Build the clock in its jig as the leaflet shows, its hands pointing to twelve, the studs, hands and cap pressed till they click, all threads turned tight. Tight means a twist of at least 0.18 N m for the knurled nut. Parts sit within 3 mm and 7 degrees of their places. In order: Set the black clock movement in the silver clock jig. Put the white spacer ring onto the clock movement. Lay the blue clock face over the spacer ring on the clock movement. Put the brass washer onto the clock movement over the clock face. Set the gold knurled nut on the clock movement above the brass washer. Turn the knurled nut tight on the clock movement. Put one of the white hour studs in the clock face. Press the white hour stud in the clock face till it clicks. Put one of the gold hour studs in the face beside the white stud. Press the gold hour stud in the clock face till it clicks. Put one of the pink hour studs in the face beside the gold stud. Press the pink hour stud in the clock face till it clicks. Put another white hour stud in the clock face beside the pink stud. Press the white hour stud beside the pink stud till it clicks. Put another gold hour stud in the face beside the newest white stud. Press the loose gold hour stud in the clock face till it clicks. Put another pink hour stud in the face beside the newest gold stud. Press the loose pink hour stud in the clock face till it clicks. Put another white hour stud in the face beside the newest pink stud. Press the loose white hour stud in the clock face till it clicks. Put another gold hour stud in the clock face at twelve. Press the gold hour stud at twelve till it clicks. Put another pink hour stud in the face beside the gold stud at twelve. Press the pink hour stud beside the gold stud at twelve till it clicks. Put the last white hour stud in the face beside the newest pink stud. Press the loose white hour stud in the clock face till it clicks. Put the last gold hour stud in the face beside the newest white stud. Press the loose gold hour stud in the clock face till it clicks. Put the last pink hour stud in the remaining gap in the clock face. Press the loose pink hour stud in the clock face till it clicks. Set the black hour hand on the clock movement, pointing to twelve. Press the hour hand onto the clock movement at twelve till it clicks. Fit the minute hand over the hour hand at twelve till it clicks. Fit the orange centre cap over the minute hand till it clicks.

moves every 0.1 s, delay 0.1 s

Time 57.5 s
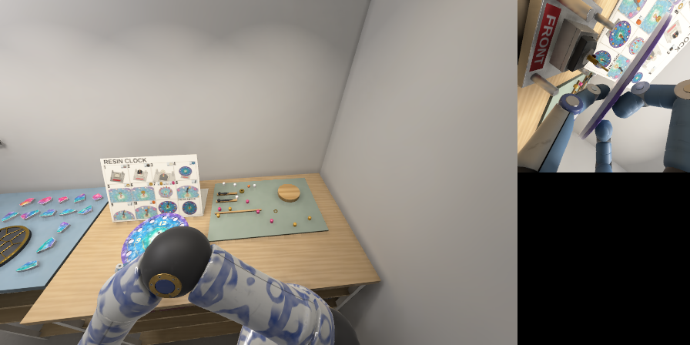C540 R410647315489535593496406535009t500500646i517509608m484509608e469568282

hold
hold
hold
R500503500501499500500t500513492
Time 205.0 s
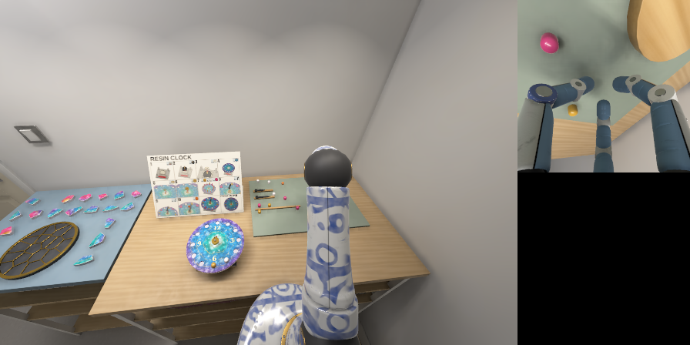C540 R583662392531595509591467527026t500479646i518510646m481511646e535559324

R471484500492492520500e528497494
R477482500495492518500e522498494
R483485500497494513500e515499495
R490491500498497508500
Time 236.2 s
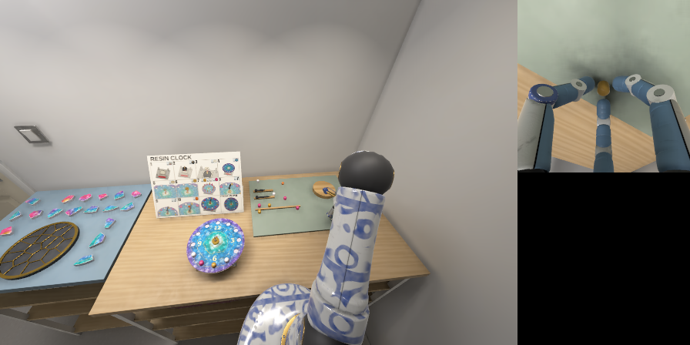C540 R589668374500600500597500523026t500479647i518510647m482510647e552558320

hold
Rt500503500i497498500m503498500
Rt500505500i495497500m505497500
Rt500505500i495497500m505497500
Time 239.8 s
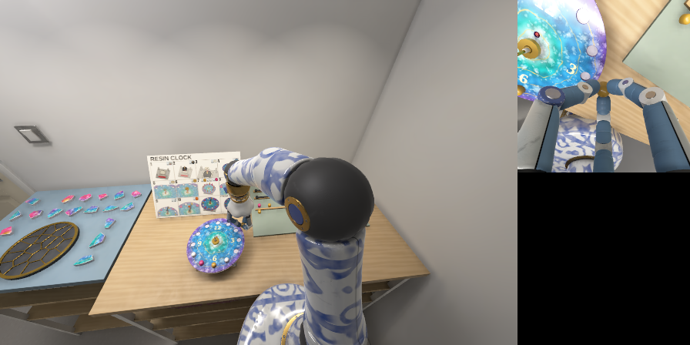C540 R481642348500600500599500516010t500486646i511506647m489506647e519539288

R444497487500501501500
R445501487
R445505487500501501500
R446508487
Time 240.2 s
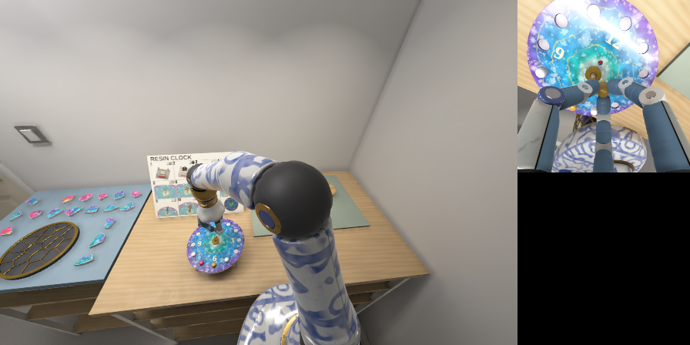C540 R457641342501600500599499514010t500486646i511506647m489506647e510542290

R450512488500501501500
R456517489
R474521494500501501500
R489522498e490509509
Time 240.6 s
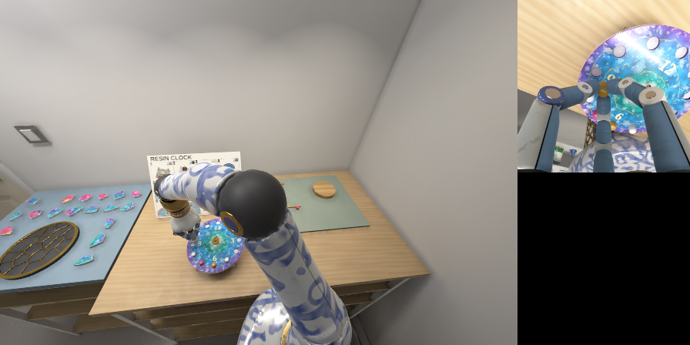C540 R437647337501600500599499513010t500486646i511506647m489506647e497549294

R498514500
hold
R501500500i487492492m513491492
hold
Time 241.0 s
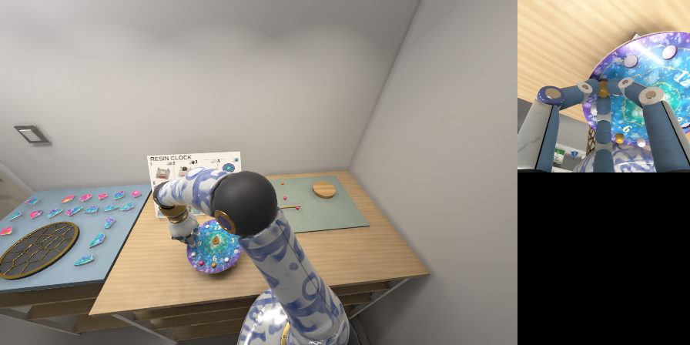C540 R436652337500600500599500512010t500486646i511506647m489506647e494551296

hold
hold
R501502500
R501505500
R501506500
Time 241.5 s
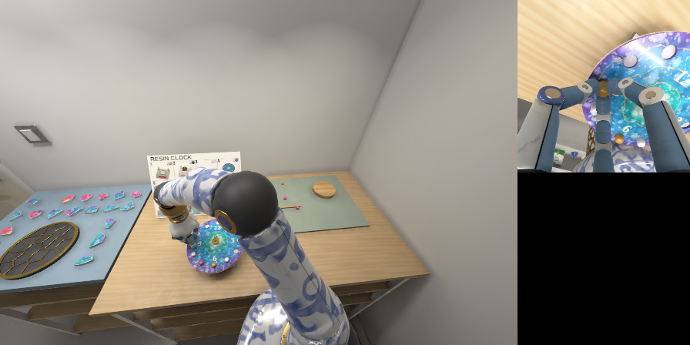C540 R436653337500600500599500512010t500486646i511506647m489506647e494551296

R501505500
R501503500
hold
R502500500
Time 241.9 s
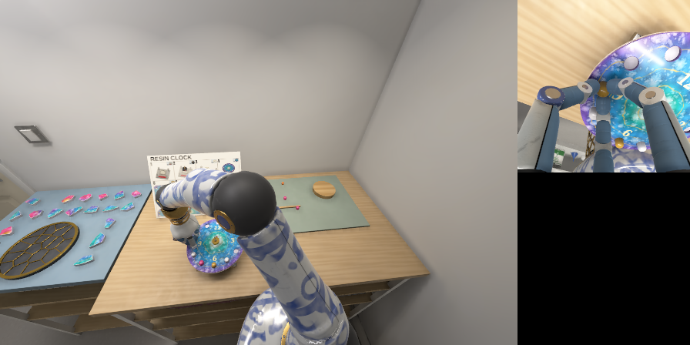C540 R436655337500600500599500512010t500486646i511506647m489506647e494552297

R503500500
hold
hold
R500498500
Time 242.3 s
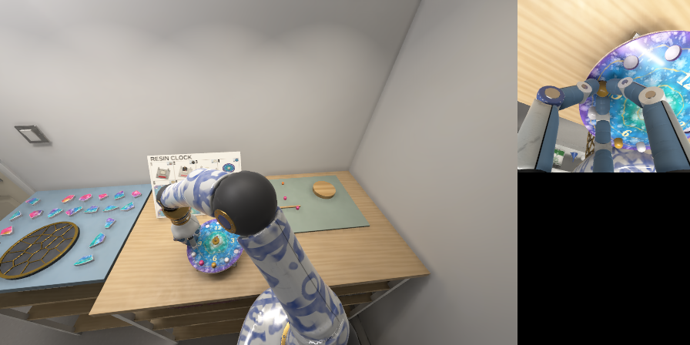C540 R437655337500600500599500512011t500485647i511505646m488505647e494552297

R498497500
hold
hold
hold
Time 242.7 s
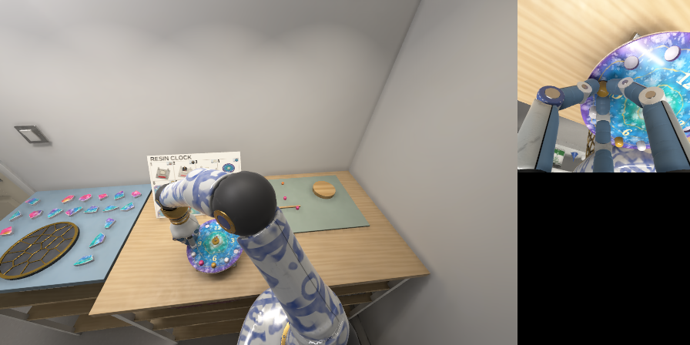C540 R436654337500600500599500512011t500485647i511506647m488505647e494552297

R500501500
R500503500
hold
R501500500
R502500500
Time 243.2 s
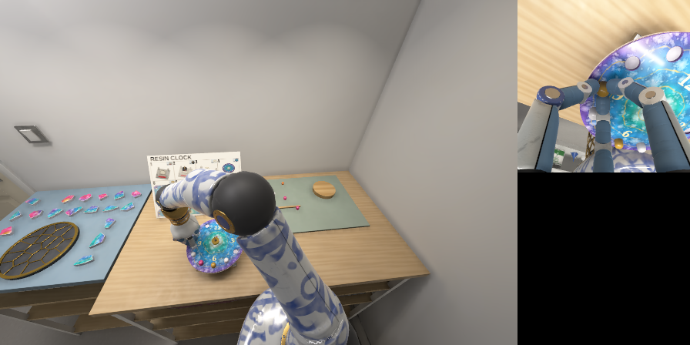C540 R436655337500600500599500512011t500486646i511506647m489505647e494552297

R503500501
R503500501
Ri488492493
hold
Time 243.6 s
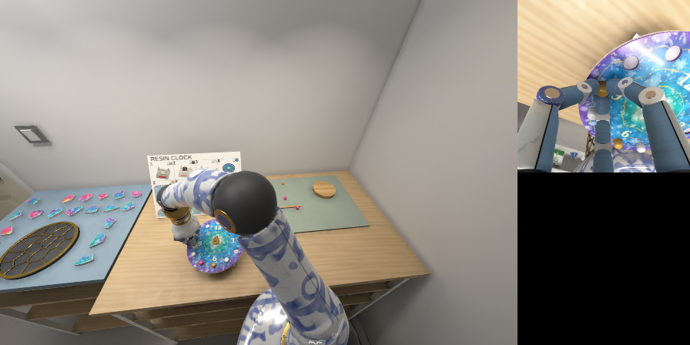C540 R437655337500600500599500512011t500485647i511505646m488505647e494552297

hold
Rt500506497i494496497m507496496
Rt500501500i500501500m500500501
Rt500499500i501501500m499501500
Rt500499500i501501500m499501500
R501500500t500499499i502501499m498501499
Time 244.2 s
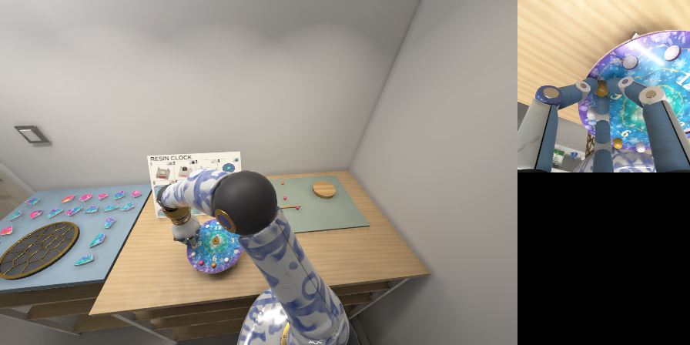C540 R437655337500600500599500512014t500483647i513506647m487505647e494552297

Rt500498500i503502500m498502500
Rt500496499i505504500m495504500
Rt500496499
Rt500498499
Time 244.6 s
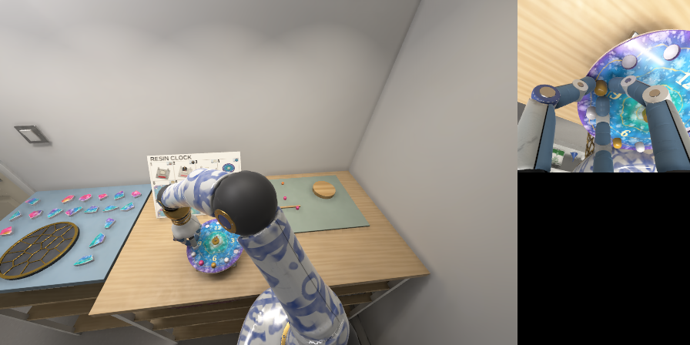C540 R437655337500600500599500512020t500480647i515507646m485507647e494552297

Rt500501500
R498496500501500496500m500501500
R495491500502500488500
R492491499502500482500t500504500i495498500m505498500
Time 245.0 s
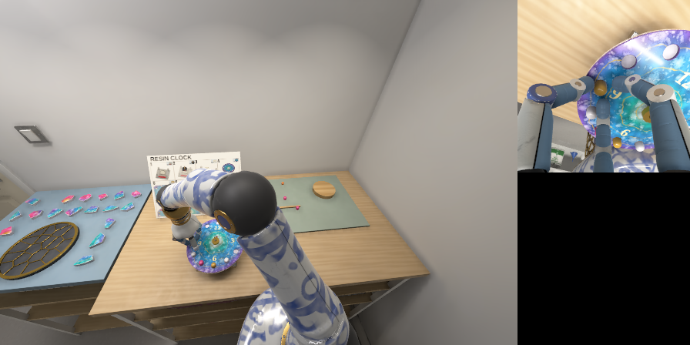C540 R437654337502600500599498512025t500479646i518510647m482510647e493552296

R490495499502500480500t500505500
R493498500502500484500
R497499500502500492500t500504498i494497497m506496497
Rt500512494i484491491m516491490
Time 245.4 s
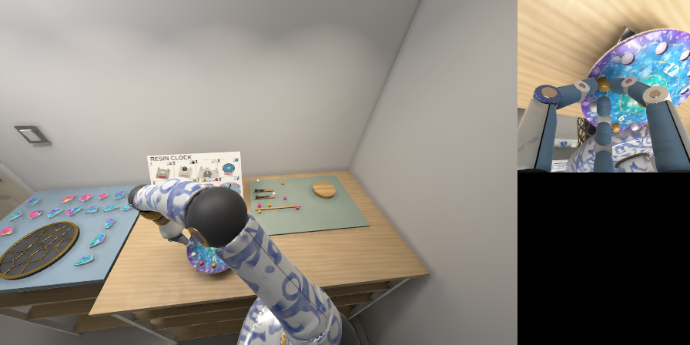C540 R434652337528596503595471512015t500484646i513508647m487508647e481561296

Rt500503499i496498498m504498498
Rt500510496i488493493m512493493
Rt500497503i503502504m498502504
Rt500499503i502501504
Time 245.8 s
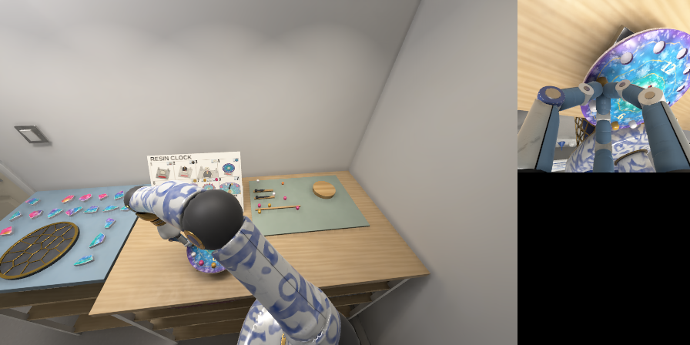C540 R434652337529596504595471511000t500491643i506503643m494503643e481561296

Rt500500503i501501503m499501503
Rt500503501i497499501m502499501
Rt500505500i496498500m504498500
Rt500505500i496498500m504498500
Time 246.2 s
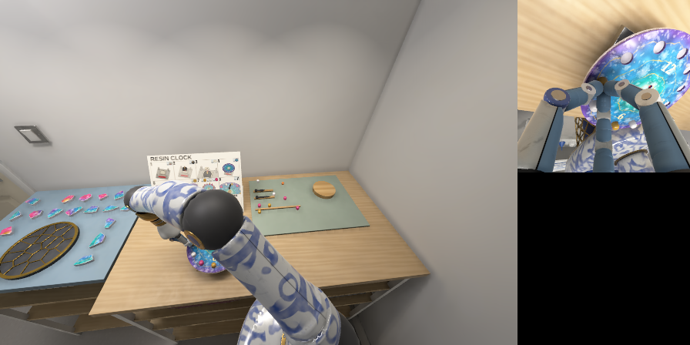C540 R434652337529596504595471511001t500491647i507504647m493504647e481561296

Rt500512493i485492490m515492490
R500501500t500508496i489494494m510494494
R501502500t500504498i494496497m506496497
R501504500
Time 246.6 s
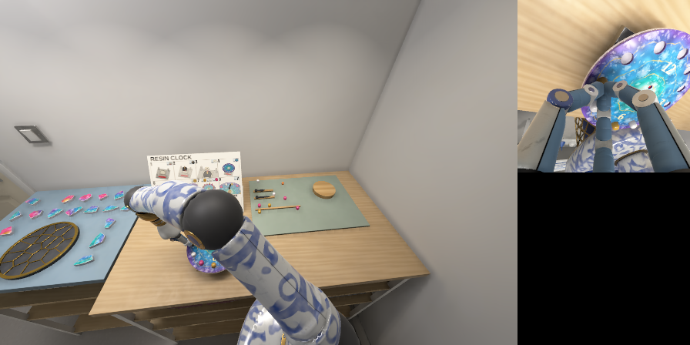C540 R434652337529596504595471511000t500493647i506503647m494503647e481561296

R501504500t500505498m506497497
R502506501
R503509501
R503511500502499500500
